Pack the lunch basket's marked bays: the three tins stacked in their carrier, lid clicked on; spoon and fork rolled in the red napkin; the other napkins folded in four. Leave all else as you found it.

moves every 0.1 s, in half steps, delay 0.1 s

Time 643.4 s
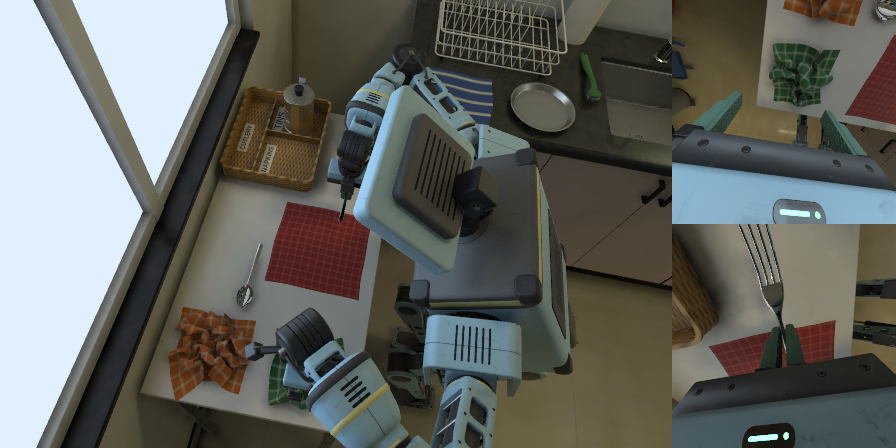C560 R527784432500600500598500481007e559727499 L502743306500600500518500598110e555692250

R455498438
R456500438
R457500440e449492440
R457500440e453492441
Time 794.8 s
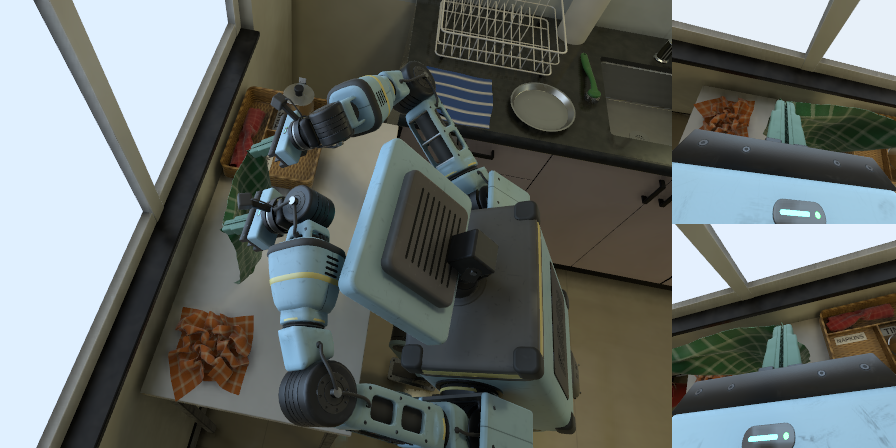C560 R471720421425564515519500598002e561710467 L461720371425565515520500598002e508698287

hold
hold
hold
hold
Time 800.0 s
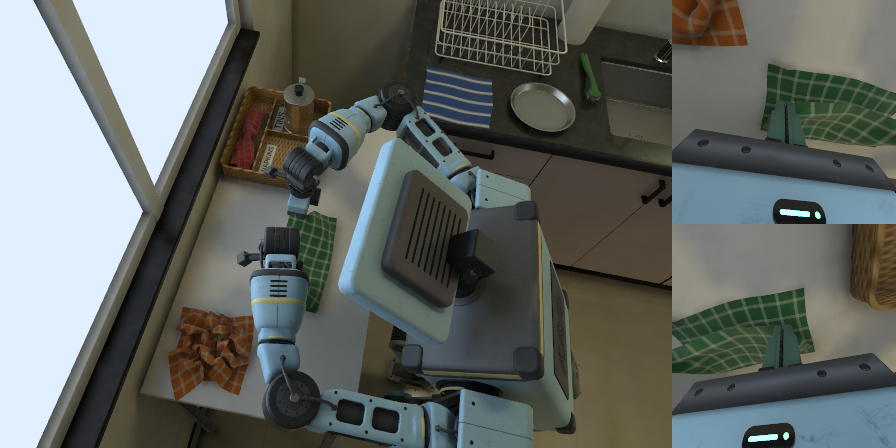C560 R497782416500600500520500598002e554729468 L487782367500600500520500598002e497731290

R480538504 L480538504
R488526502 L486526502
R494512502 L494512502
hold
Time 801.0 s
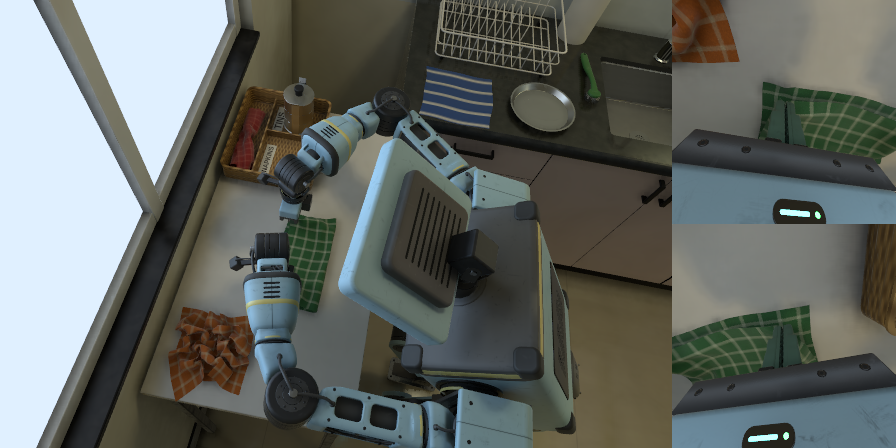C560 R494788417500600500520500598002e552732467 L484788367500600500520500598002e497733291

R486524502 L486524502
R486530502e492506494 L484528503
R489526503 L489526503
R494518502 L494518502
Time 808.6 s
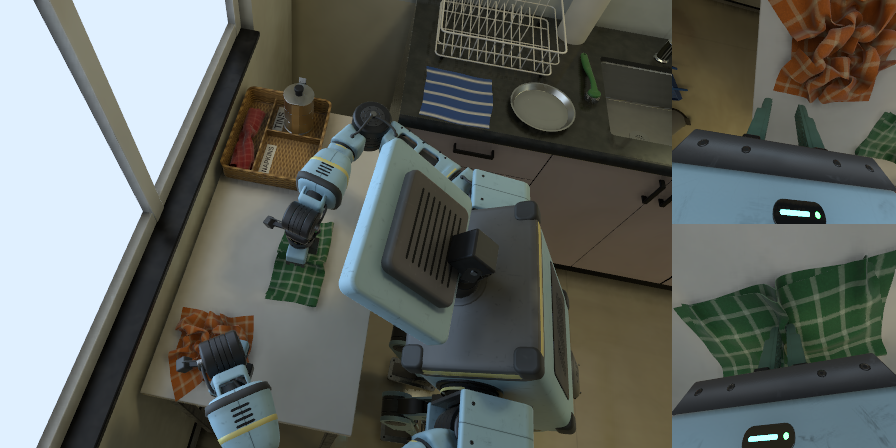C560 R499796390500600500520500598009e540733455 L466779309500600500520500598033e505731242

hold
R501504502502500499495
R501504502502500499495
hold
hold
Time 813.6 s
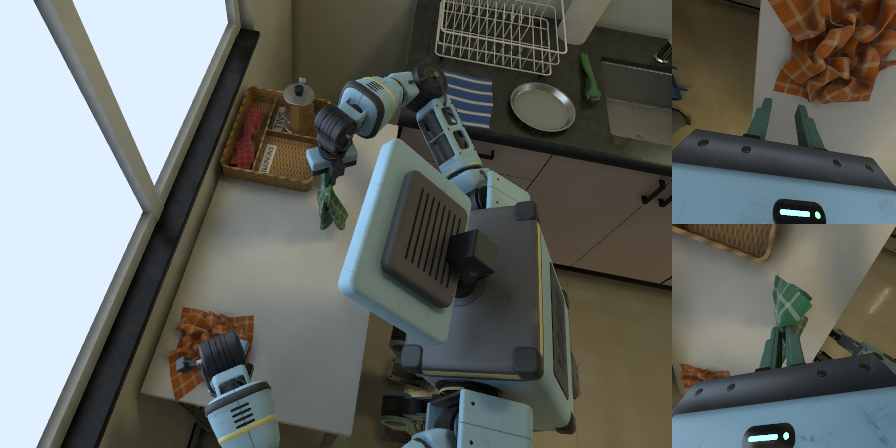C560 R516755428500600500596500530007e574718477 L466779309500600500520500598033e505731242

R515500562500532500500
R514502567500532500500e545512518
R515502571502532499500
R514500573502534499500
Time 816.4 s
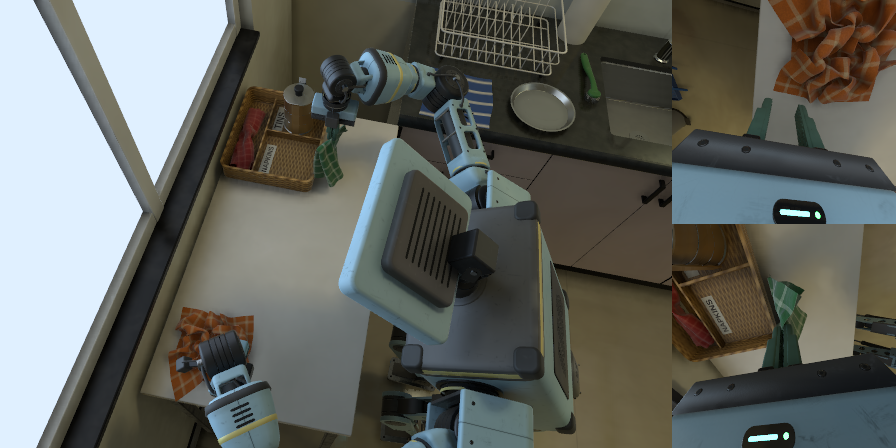C560 R518756464500600500598500481002e588725482 L466779309500600500520500598033e505731242

R476508503
R462512505e472488492
R454516506
R450516507
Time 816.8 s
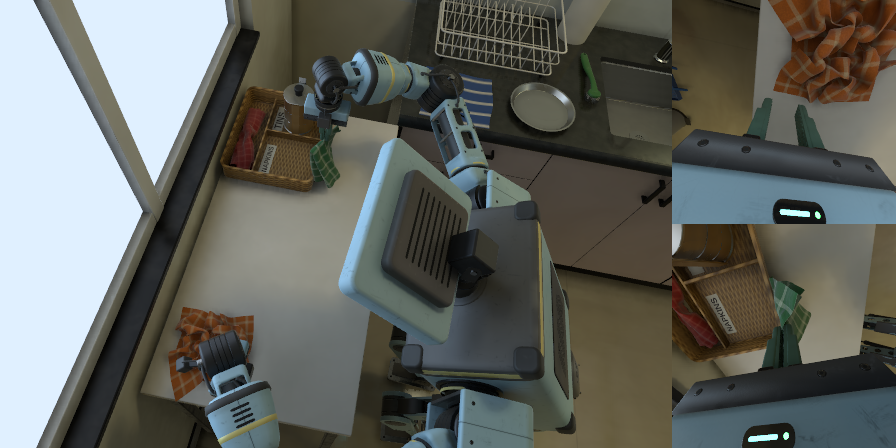C560 R510759465500600500598500481002e583723481 L466779309500600500520500598033e505731242

R450520507
R452522508
R452524508
R454524507
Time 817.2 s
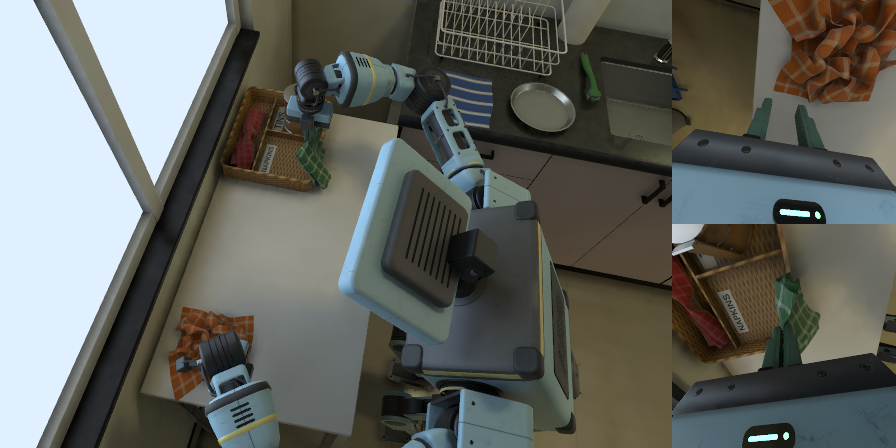C560 R500763467501600499598499481002e574723478 L466779309500600500520500598033e505731242

R454526507
R457528509
R457530509
R459532508
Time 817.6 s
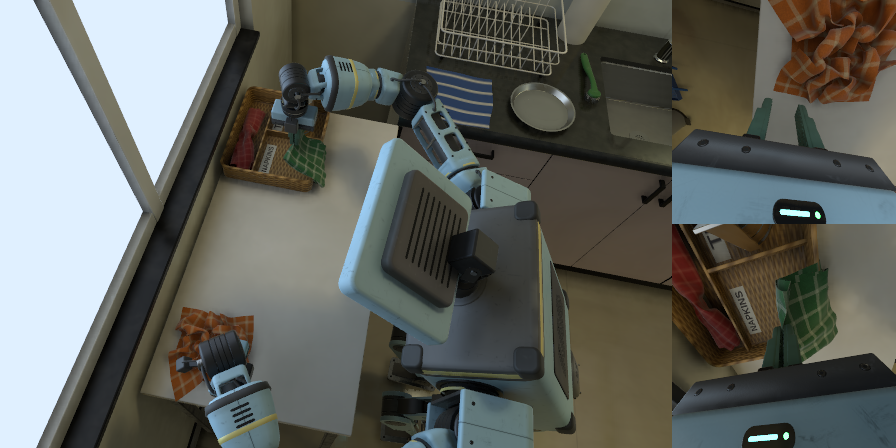C560 R490770468501600500598499481002e566725474 L466779309500600500520500598033e505731242

R459532508e465502481
R461532508
R460532506
R461536508
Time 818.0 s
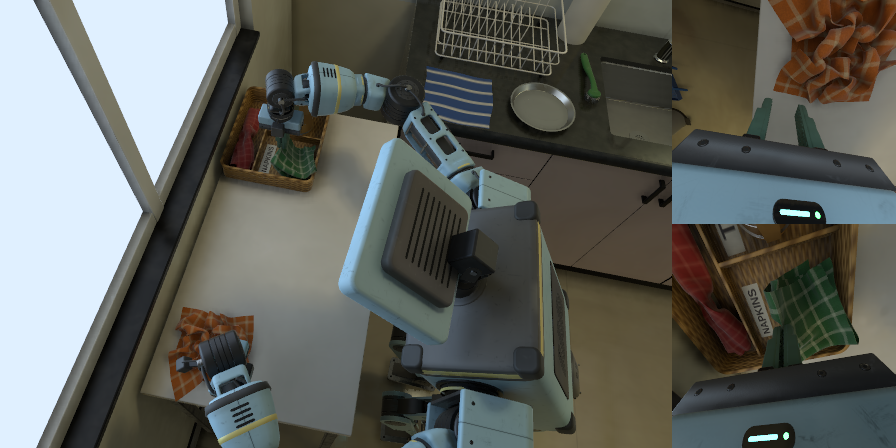C560 R482777470500600500598499481002e558726470 L466779309500600500520500598033e505731242

R461536508
R464538507
R470540505
R478534504
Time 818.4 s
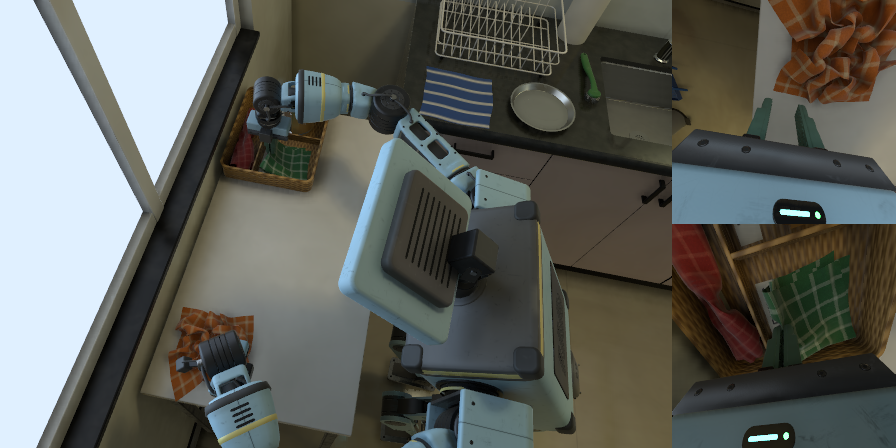C560 R474785472501600500598499481002e550730465 L466779309500600500520500598033e505731242

R486524502
R492512500
hold
hold
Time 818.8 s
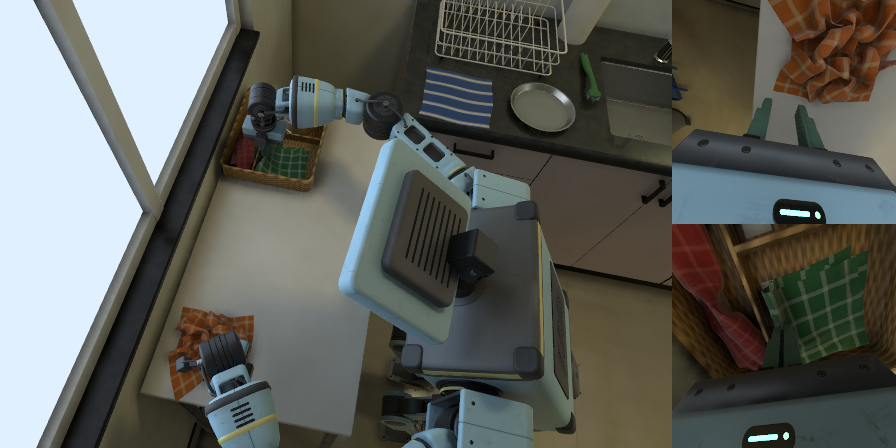C560 R472788472500600500598500481002e548732463 L466779309500600500520500598033e505731242

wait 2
R499506502
R497514505
R495520506
R495518504
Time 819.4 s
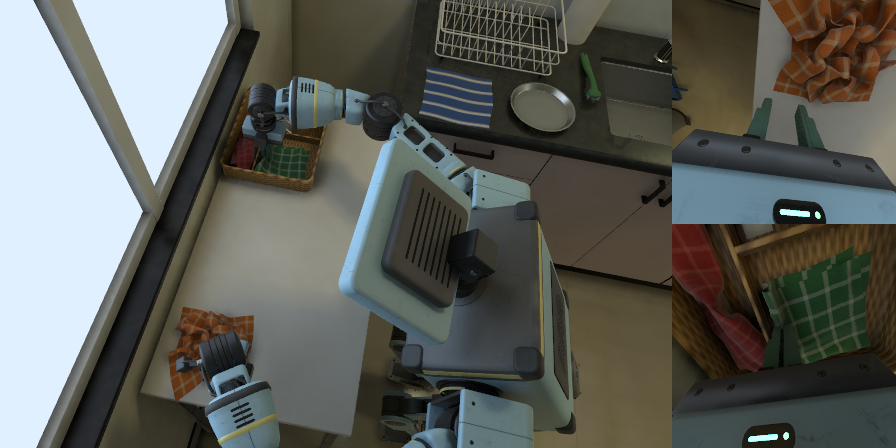C560 R472790473500600500598500481002e548733463 L466779309500600500520500598033e505731242

R496510501
hold
hold
R500500500500500500507
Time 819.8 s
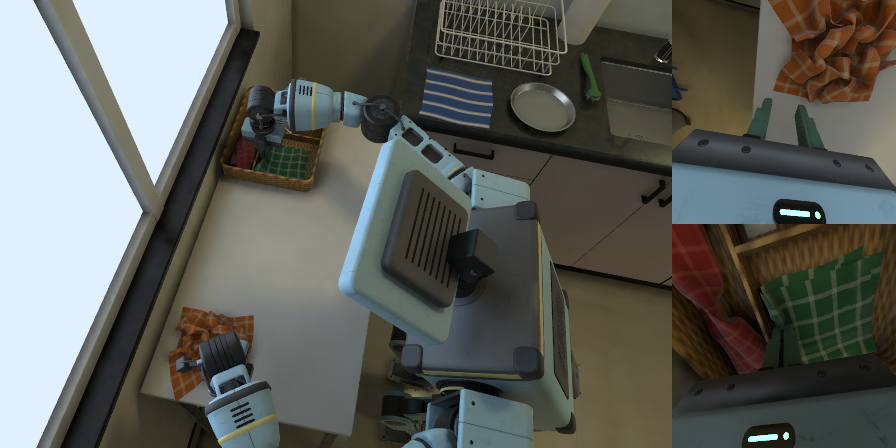C560 R471792473500600500598500481002e547734463 L466779309500600500520500598033e505731242

hold
hold
hold
R500500500500500500511
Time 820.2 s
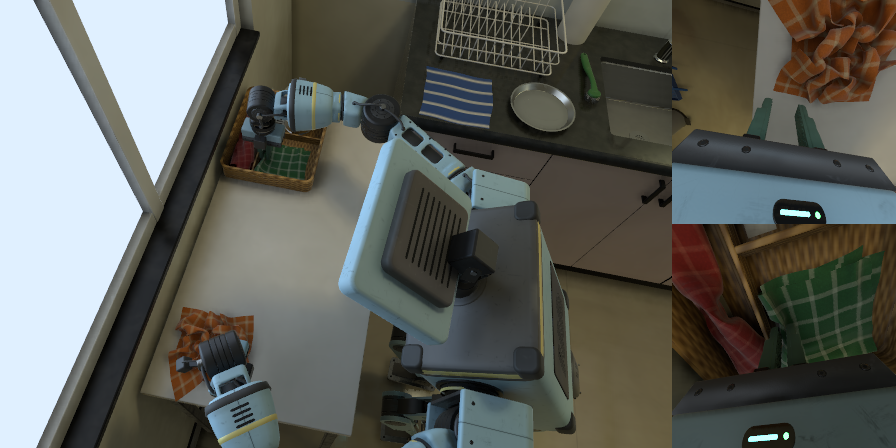C560 R471792473500600500598500481009e547734463 L466779309500600500520500598033e505731242

hold
hold
R500498500
R498494501
R498480501
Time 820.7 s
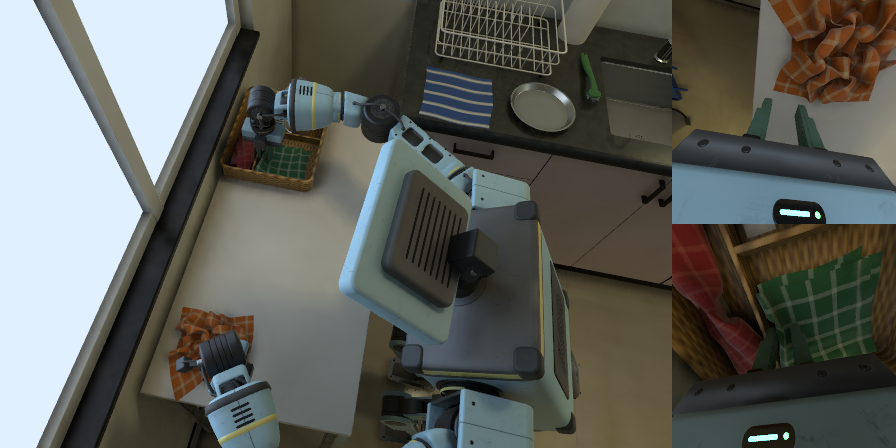C560 R471792473500600500598500481020e547734463 L466779309500600500520500598033e505731242

R498464501501500502503
R499446498
R501434496500498500505
R507436481499490498500
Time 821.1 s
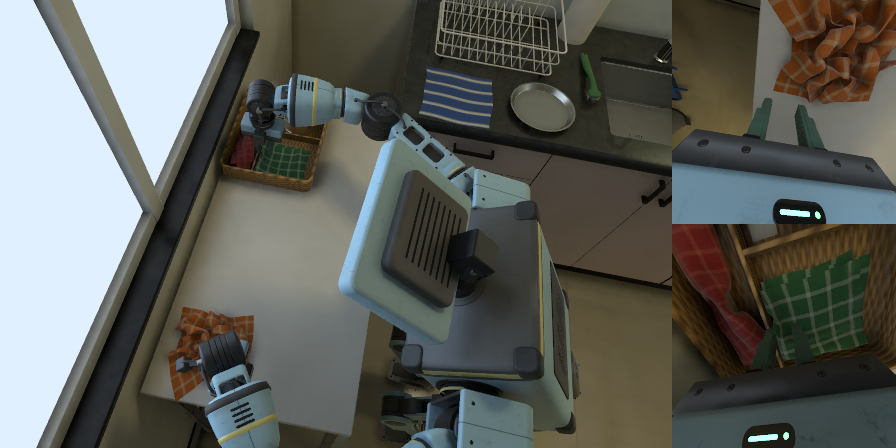C560 R471783473500600500598500481026e547729462 L466779309500600500520500598033e505731242

R511442466500482500500
R515452454500476500500
R519462444500472500504
R519470438499470498500e514480506
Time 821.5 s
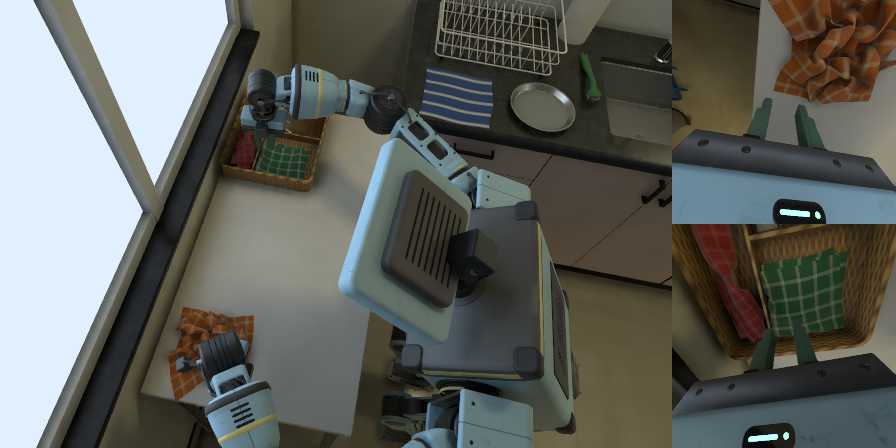C560 R473772465500600500600500495030e550724464 L466779309500600500520500598033e505731242

R518474436500468500500e512478505
R517482432500468500500
R517490430500470500503
R515496431499472498500
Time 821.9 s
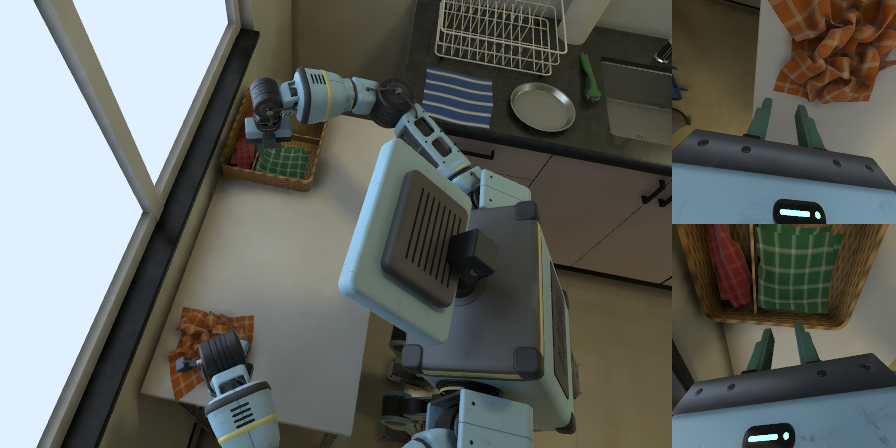C560 R477767451500600500598500518033e552721465 L466779309500600500520500598033e505731242

R512498430499470498500
R512500430500470500500
R513500431500472500500
R511500447498478499500
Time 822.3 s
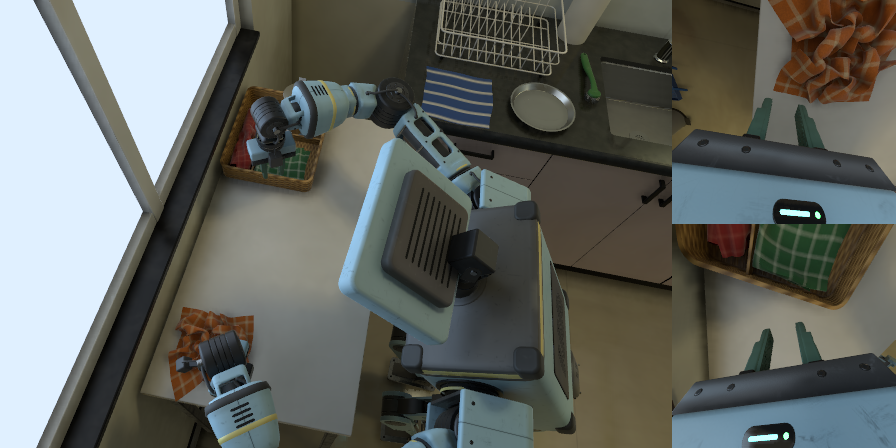C560 R480766435500600501592500540033e551721463 L466779309500600500520500598033e505731242

R508502464498484499503
R503502482500492500500
R500500494
hold
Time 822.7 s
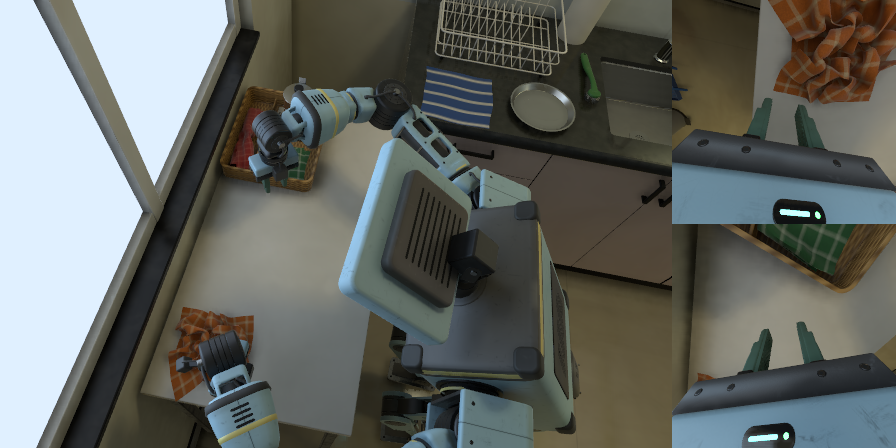C560 R481766429500600500587500548036e550721462 L466779309500600500520500598033e505731242

hold
R499502484500492500500 L500504500
R498502465500484500500 L498508501
R495504449500476500500e482494480 L498512501
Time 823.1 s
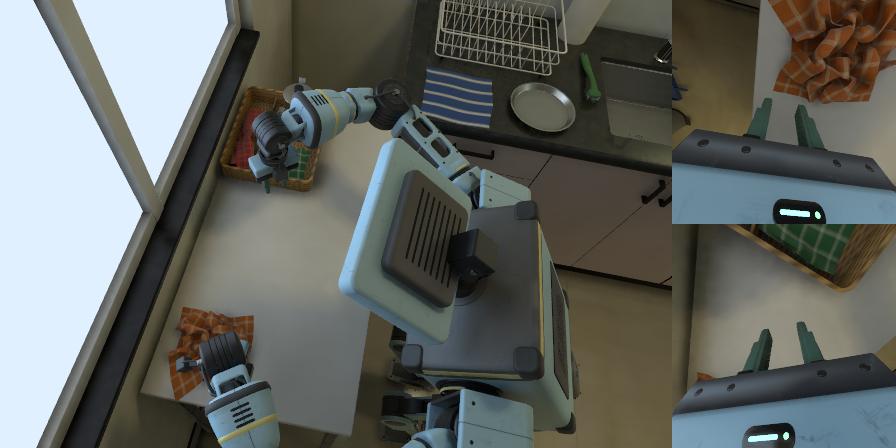C560 R481767426500600500586500552036e548721461 L466779309500600500520500598033e505732242

R494506439500468500500e475494474 L499514502
R494506433500466500500e475496472 L501516502
R494506433500466500500 L501516502
R494504431500466500500 L499516502
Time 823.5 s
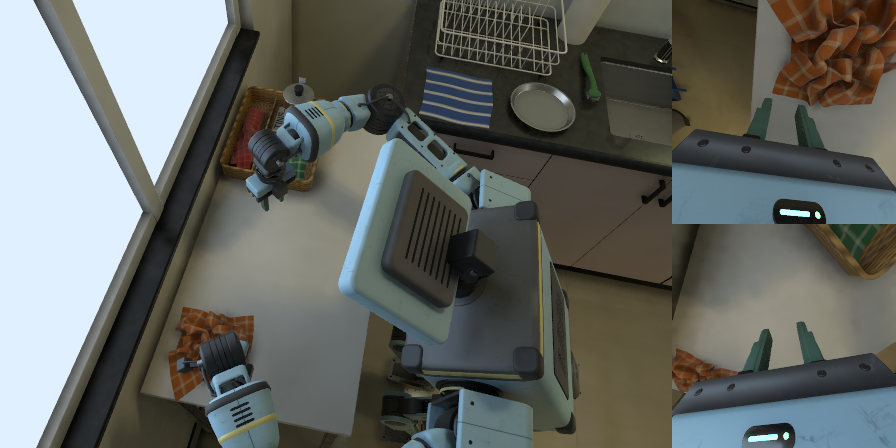C560 R480768413500600500572500570036e543720455 L466782309500600500520500598033e504733242

R494506431500466500500 L499516502
R494506433500466500500 L498516501
R494506433500466500500 L498516501
R494506431500466500500 L500516500
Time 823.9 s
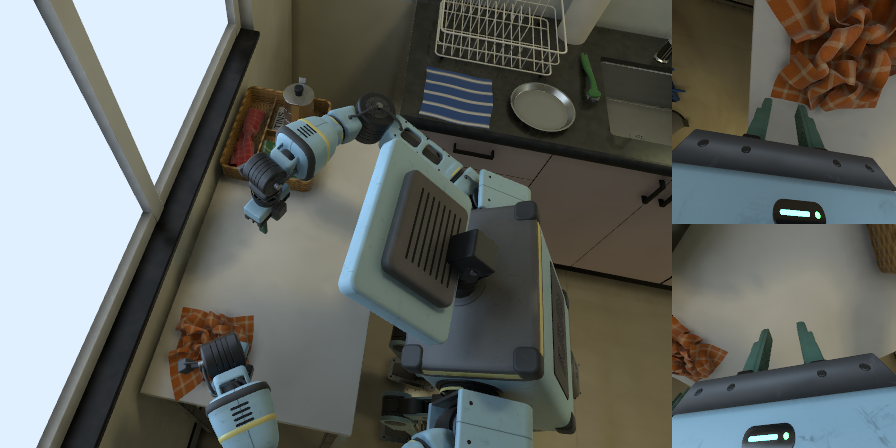C560 R479769398500600500551500586036e536720447 L465786309500600500520500598033e504735242

R494508431499466498500 L501516502
R492512431499466498500e473500452 L499516502
R489514430498468501500 L499516502
R489516428500468500500 L500514500
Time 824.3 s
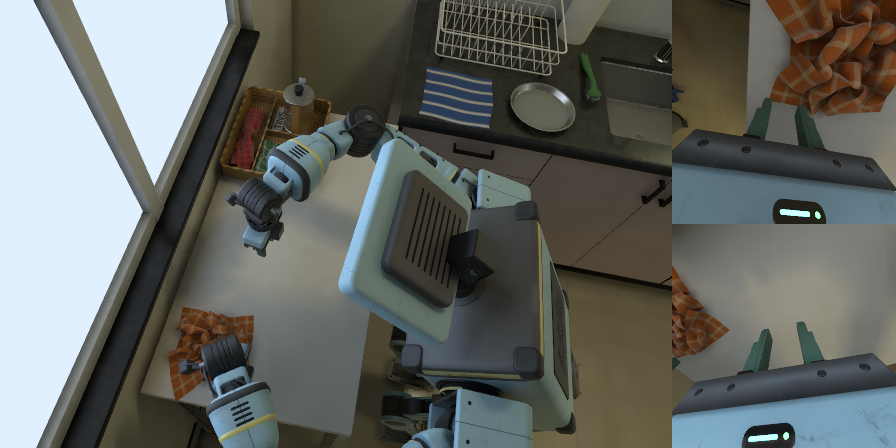C560 R477771383501600500528500596036e530721436 L465789310500600500520500598033e504736243

R488520426500466500500 L500516500e500498500
R488522424500466500500 L499516498
R487522429500468500500 L500514500
R489518441501474502500 L500512500
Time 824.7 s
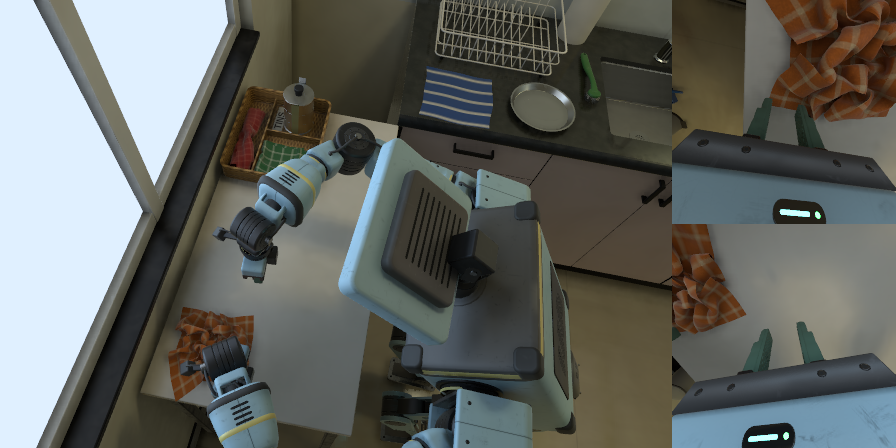C560 R475775367501600500503500600036e524724423 L465792310500600500520500598033e504737243

R490514461499482502500 L500510500
R496506480498490501500 L500510500
L501512502
L500512500
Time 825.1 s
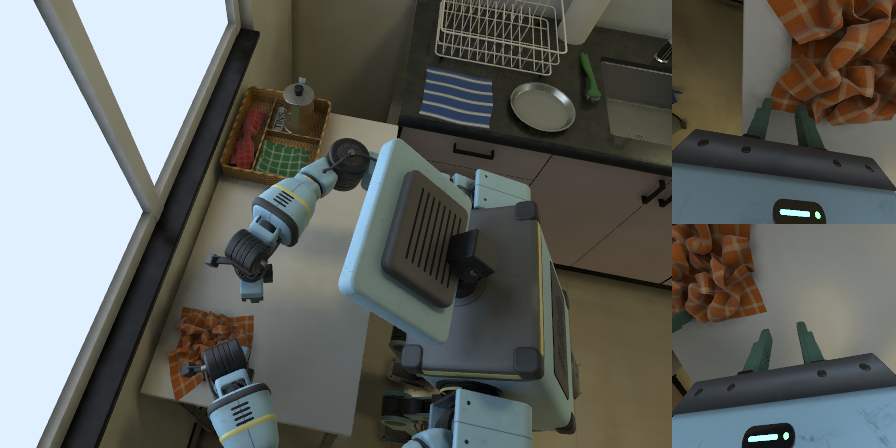C560 R473777360500600500491500600036e523725418 L465795310500600500520500598033e504738243

L500512500
L500508500
L500506500
hold
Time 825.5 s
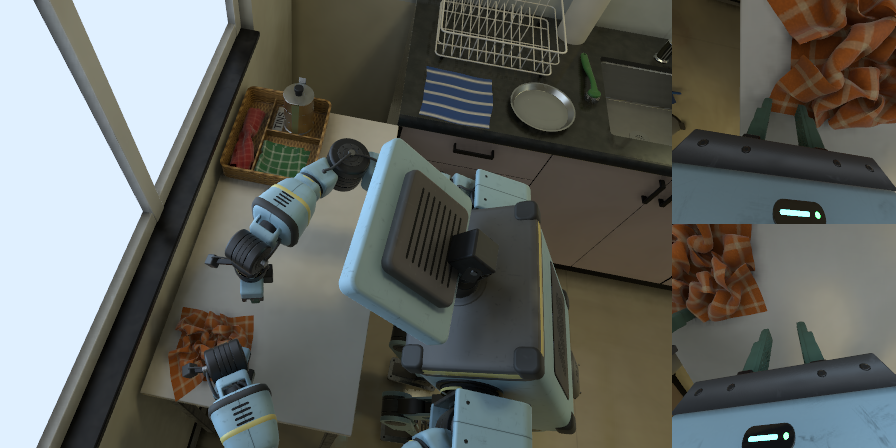C560 R473777360500600500491500600036e523725418 L465796310500600500520500598033e504738243

hold
L499506498500500500494
L499506496500500500490
hold
L499506496500500500493
L500506494
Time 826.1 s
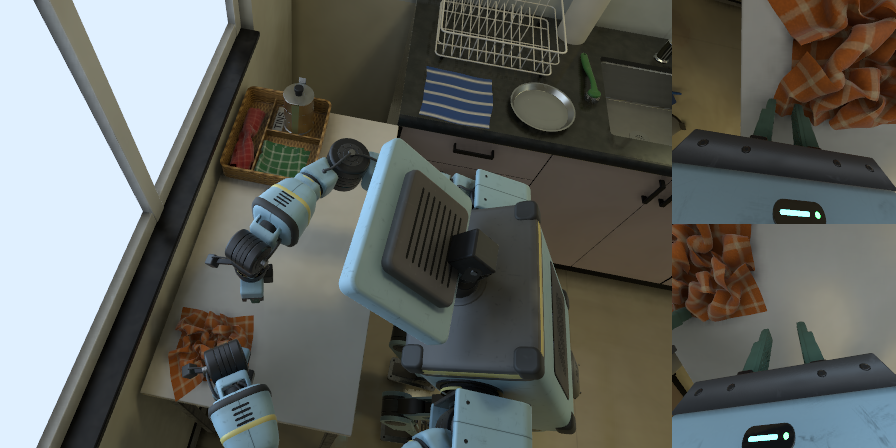C560 R473777360500600500491500600036e523725418 L465796309500600500520500598017e504738242

L500506494499500498494
L500506494
L498506494500500500497
hold
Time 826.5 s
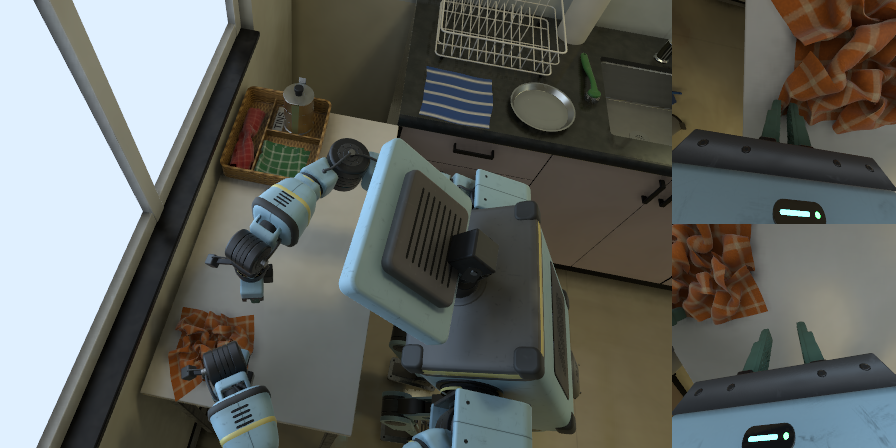C560 R473777360500600500491500600036e523725418 L465796308500600500520500598006e504739242

L499506496
L501506496499500498495
hold
L499506496
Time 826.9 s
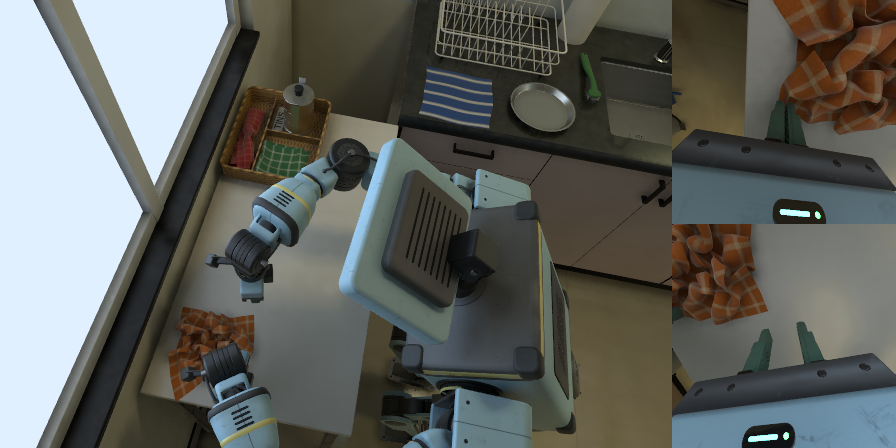C560 R473777360500600500491500600036e523725418 L465796308500600501520499598002e504739241

hold
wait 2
R498506492 L501500498504500499500
R495512483 L501496498510498499500
R491518471 L499494498518500497500
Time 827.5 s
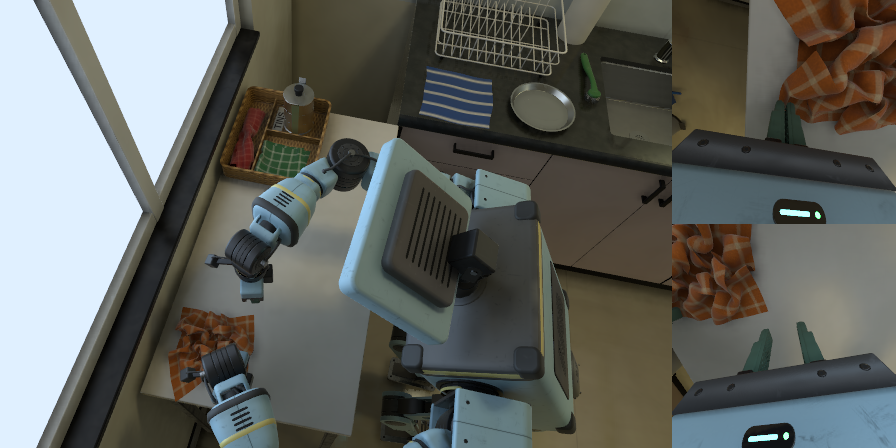C560 R473778359500600500491500600036e523726417 L465796308501600503520497598002e505739240

R492520465500498500500 L500492500522500496500
R491522463 L499492498522500496500
R491524463 L500494500522500496500
R492528465 L500496500518500497500
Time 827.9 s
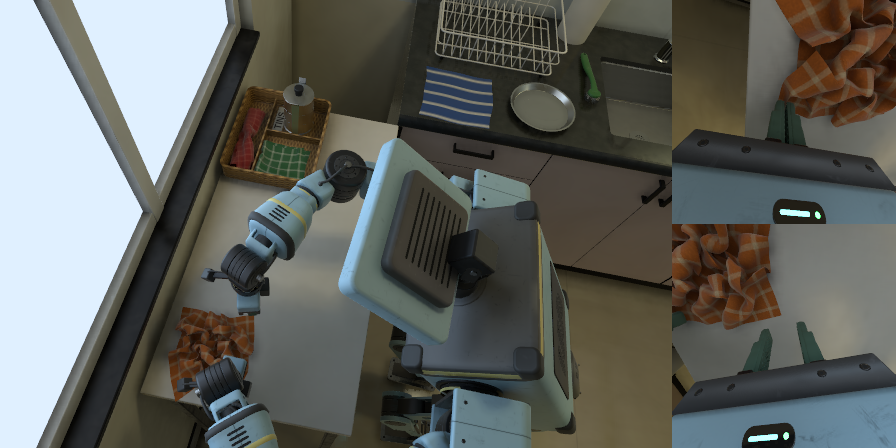C560 R471783352500600500491500600036e521729409 L465795307504598517519482597002e508741234

R493532471500498500500 L500498500514500498500
R495536483
R498538492
R499534496
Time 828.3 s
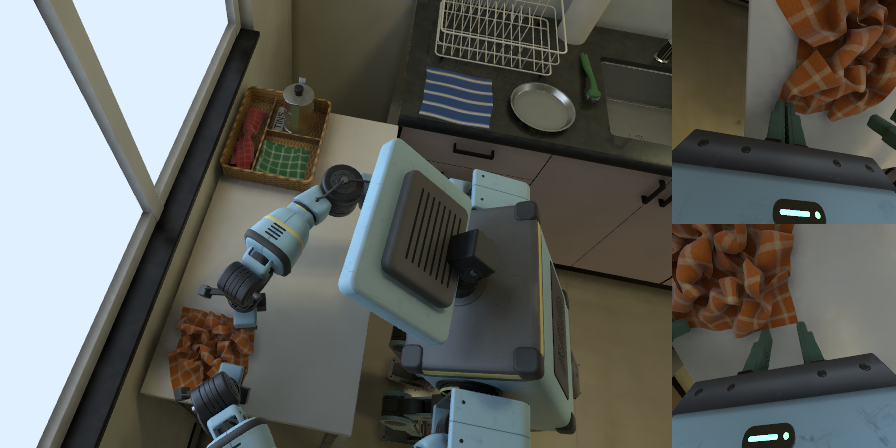C560 R470790347500600500490500599036e520733404 L465794307505597526519474595002e510743232

R500524500
R500518500
R500514500
R500514500
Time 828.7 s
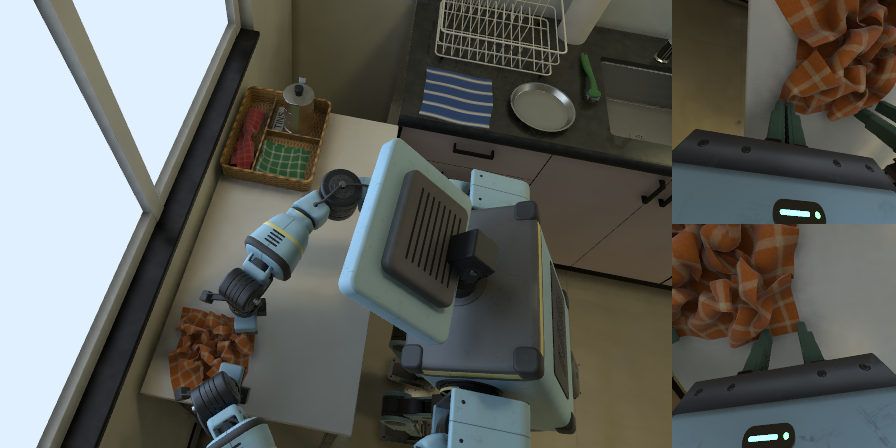C560 R470795346500600500490500599036e520735404 L465794307505597526519474595002e510742232

R500512500
R500508500
hold
L498500501
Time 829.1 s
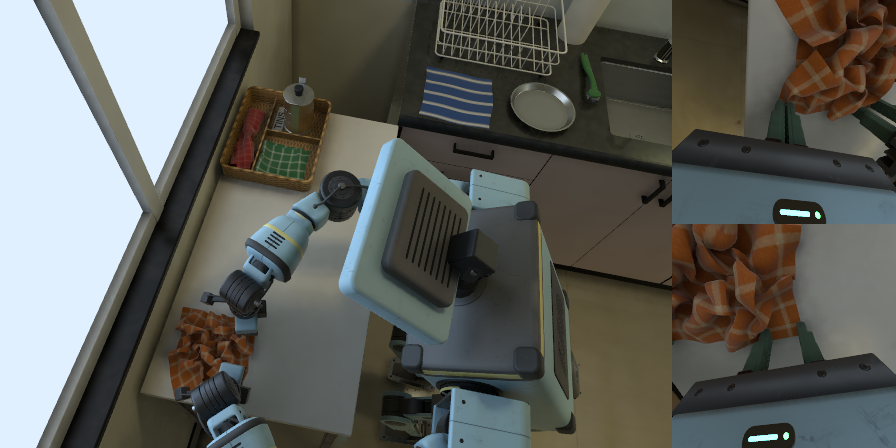C560 R470797346500600500490500599036e520736404 L465794307505597525519474595002e510742232

hold
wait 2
R499504502500500500494
R499506504500500500490
R500506506500500500490
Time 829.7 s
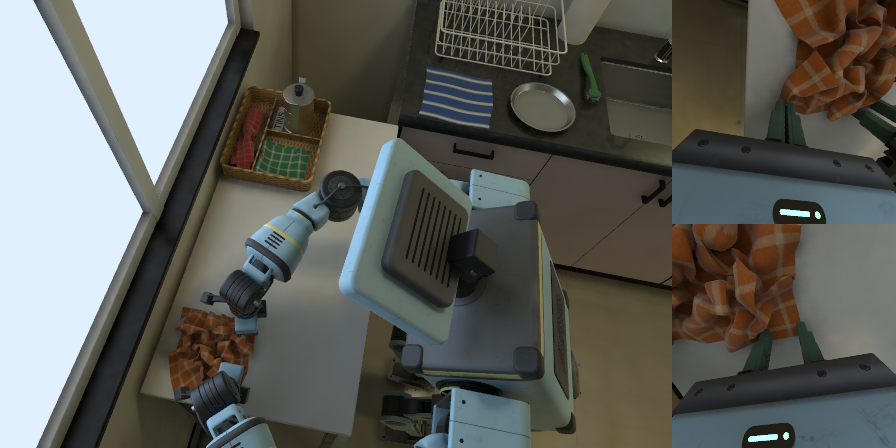C560 R470797346500600500490500599028e520736404 L465794307505597525519474595002e509742232

R499506504502500499491
R499506504
R499506504500500500495
R500506506
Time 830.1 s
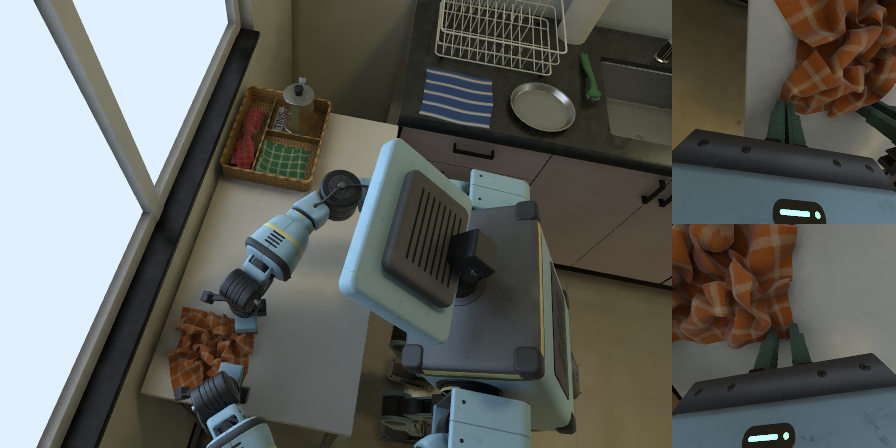C560 R470797347500600500490500599012e520736405 L465794307505597525519474595002e509742232

R500506506500500500496
R500506506 L500500500
R500506506502500499497
hold
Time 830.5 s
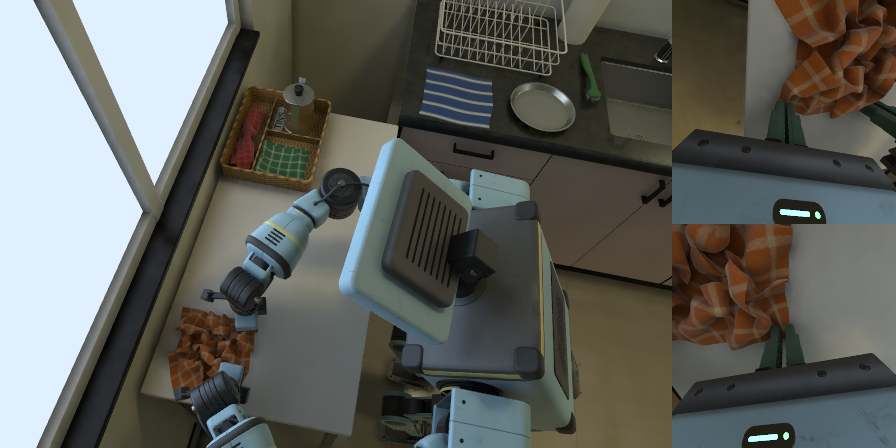C560 R469797348500600499490500599002e520736406 L465794307505597525519474595002e509742232

R499506502500500500506
R499506502500500500495
hold
hold
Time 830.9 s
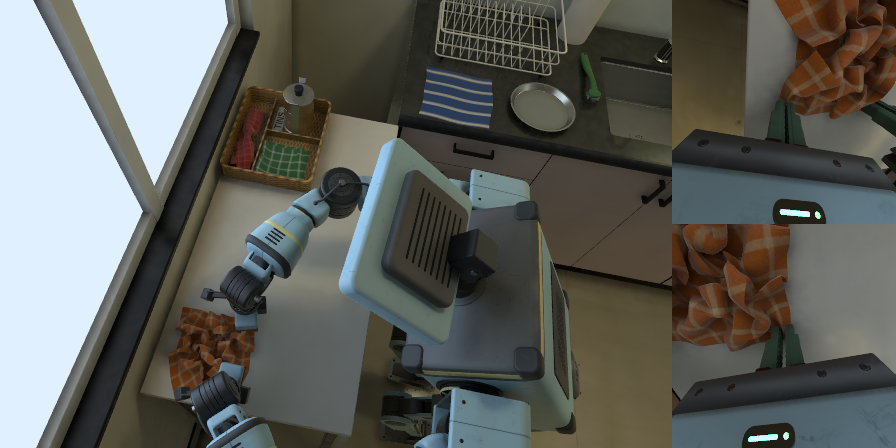C560 R469797349500600500490500599002e520736406 L465794307505597525519474595002e509742232

hold
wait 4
R506496507500506500500 L502492501494500500500
R512484513500514500500 L506484505488500502500
R519470521500520500500 L509474510482500503500
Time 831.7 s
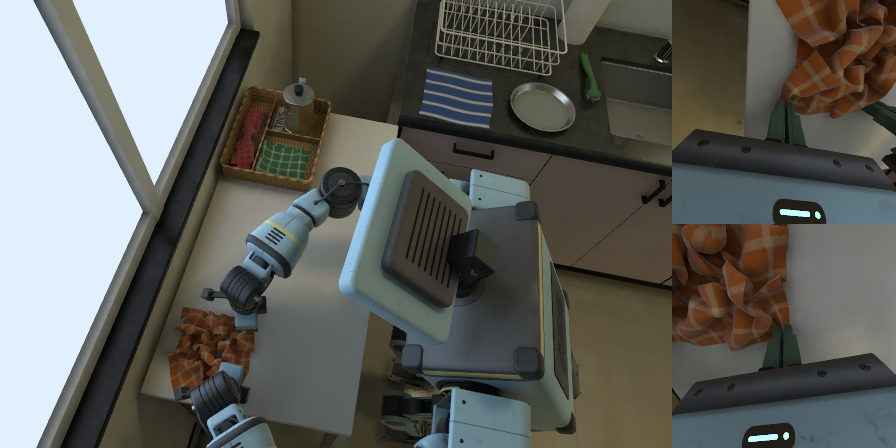C560 R470796349500600500493500600002e520735408 L465793307505597523519477595002e509741234

R524462524500524500500e507466536 L511468509478500504500
R527456527500526500500 L515460514476500505500e481462535
R528452529499524498500 L516454518476500505500e482458539
R527448534499520498500 L518450526482500503500e486462536
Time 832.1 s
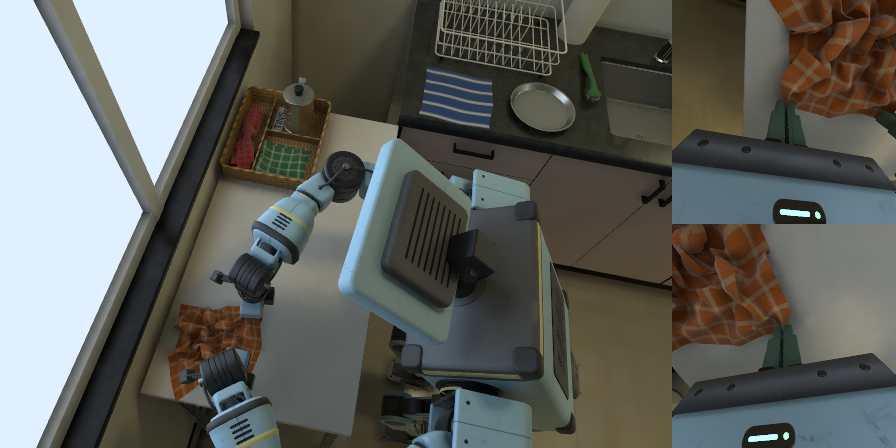C560 R475788355499600500510500599002e522728417 L468786310501600507519493598002e505734241

R524446537500516500500 L518448532490500503500
R524452539 L521452535
R522446539501502502500 L520446540499500502500
R523448541 L522450539
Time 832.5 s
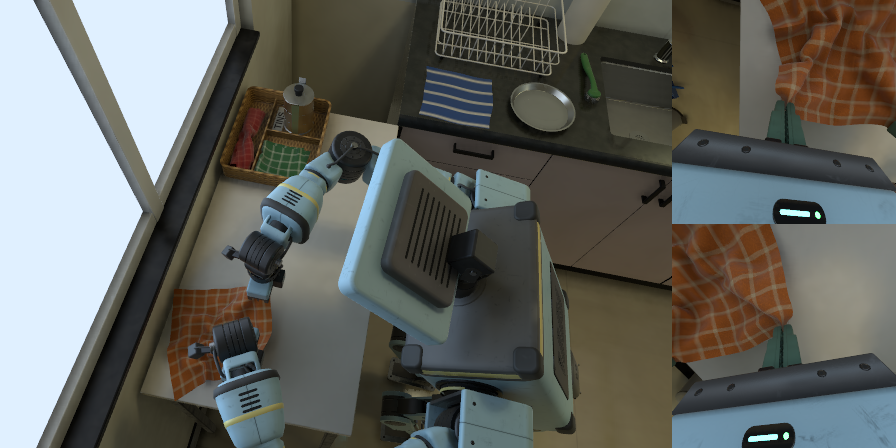C560 R480776363499600500519500598002e526722426 L472774317499600500519500598002e503727247

R521448542 L522450537501500502500
R520448540501500502500 L520450538
R520448540 L520450538
R522448539 L522448537501500502500e499464532
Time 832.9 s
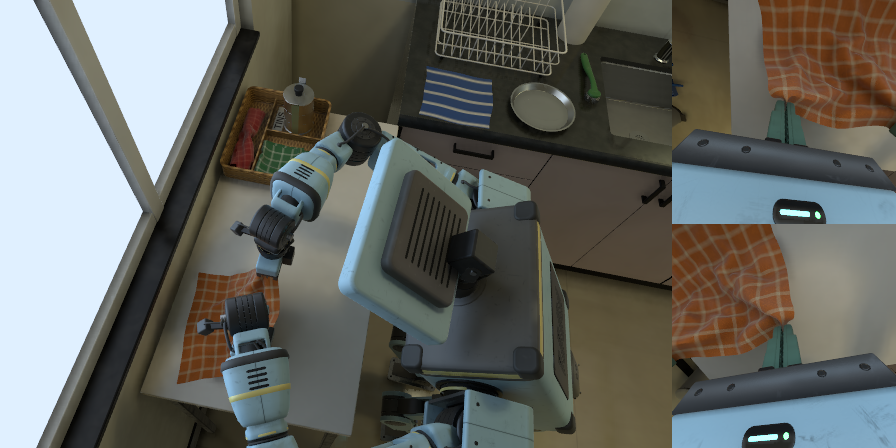C560 R485765371497600500519500598002e531716435 L476763326498600500519500598002e501722254

R522446537 L519448536
R520444538502500501500 L519446534
R519446536 L518448532501500502500
R519444534501500502500 L518444532
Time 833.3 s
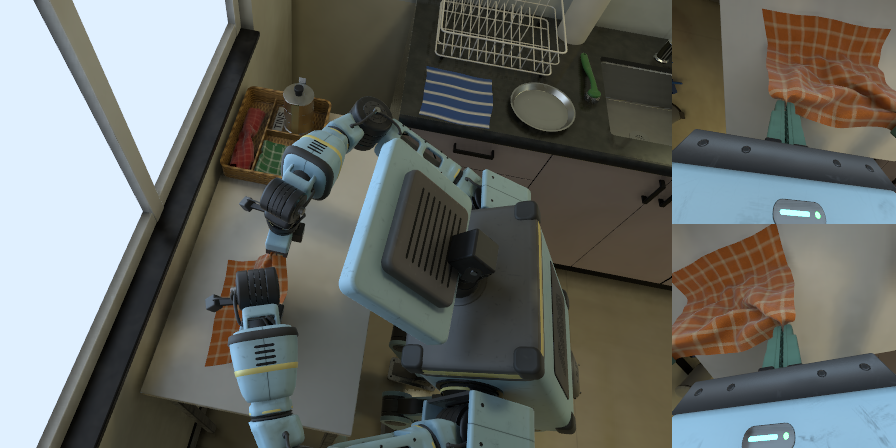C560 R490753380497600501519500598002e536711441 L481752333497600501519500598002e502715261

R520442534 L517444530
R518440532501500502500e529468519 L517444530501500502500
R517442530 L517444528
R517440530 L519442528e512462534
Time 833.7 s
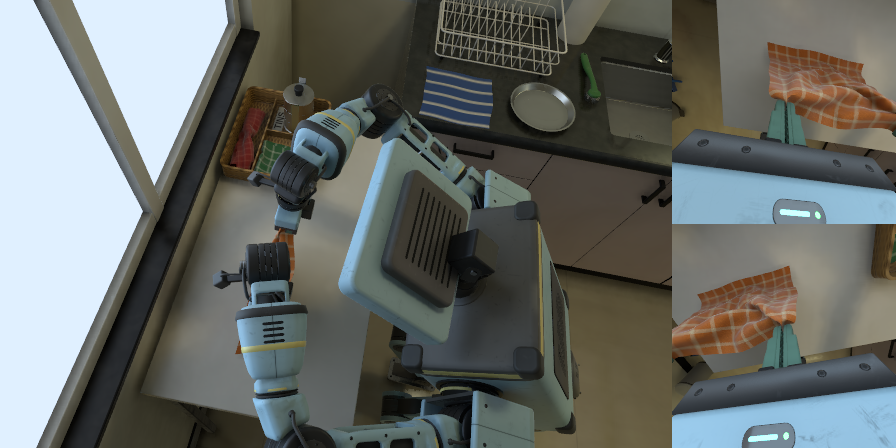C560 R494740387495600501519500598002e542705446 L484740340495600501519500598002e503708268

R517440530501500502500 L517442528501500502500e514462533
R517440530 L517442528e515464535
R519444528501500502500 L516446526499500502500e515468535
R513456523 L513456521e514474527
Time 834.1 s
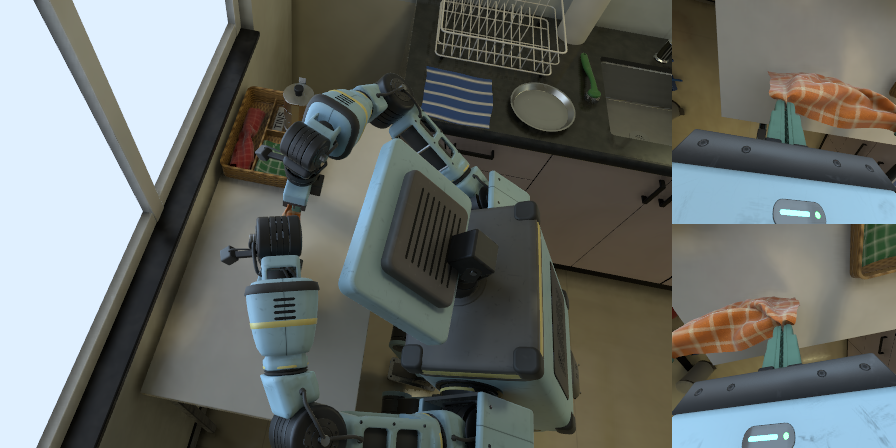C560 R497727393494600501519500598002e547700448 L488727346494600501519500598002e506700276

R509468516 L508470514501500502500
R505484509 L504486507
hold
hold
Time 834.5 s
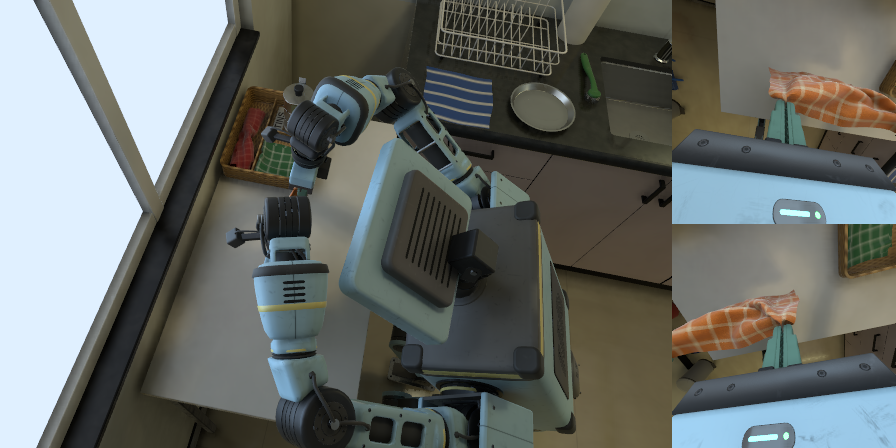C560 R499722396494600501519500598002e548699449 L490722349493600502519500598002e508698278

hold
hold
hold
hold
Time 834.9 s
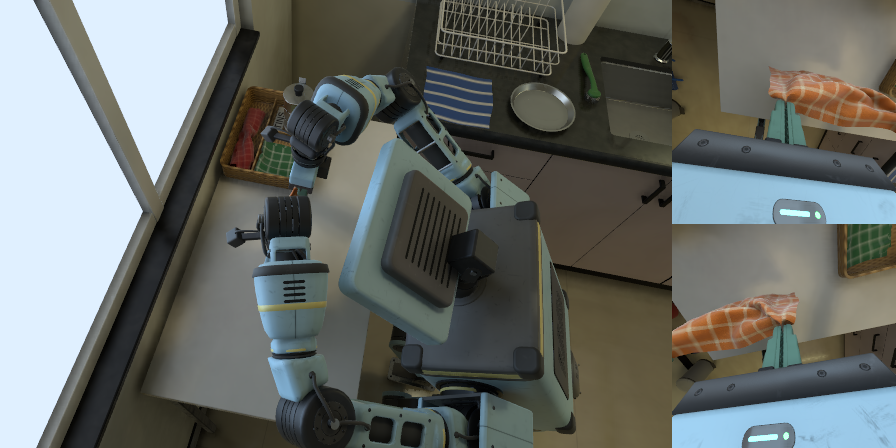C560 R499722396494600501519500598002e548699449 L490722349493600502519500598002e507698278

hold
hold
hold
hold
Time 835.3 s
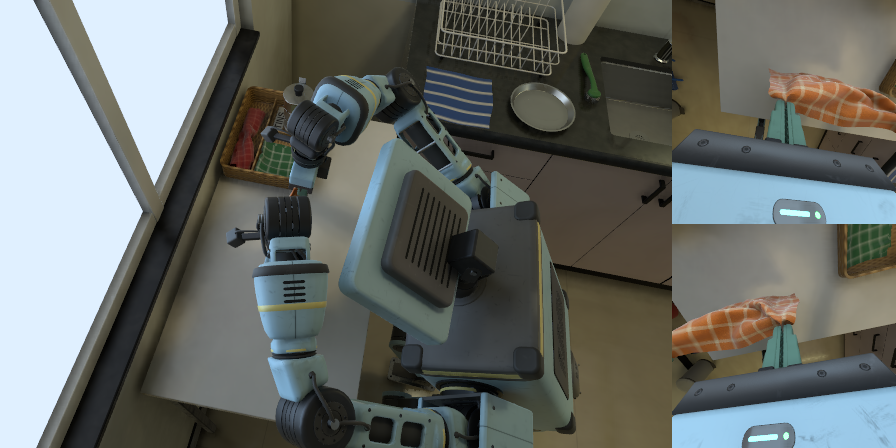C560 R499722396494600501519500598002e548699449 L490722349493600502519500598002e507698278

hold
hold
hold
hold
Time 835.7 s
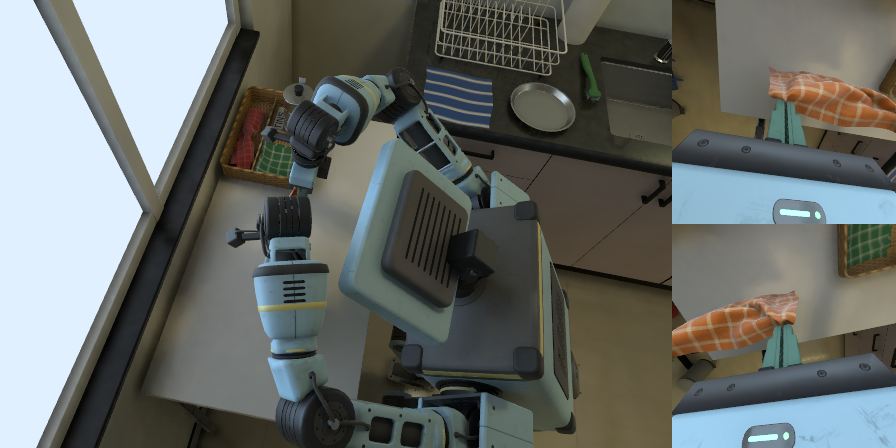C560 R499722396494600501519500598002e548699449 L490722349493600502519500598002e507698278

hold
hold
hold
hold
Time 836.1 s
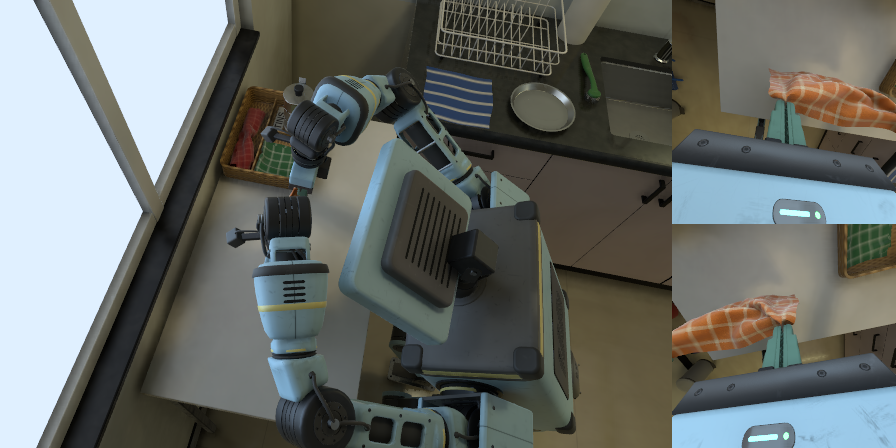C560 R499722396494600501519500598002e548699449 L490722349493600502519500598002e507698278

hold
hold
hold
hold
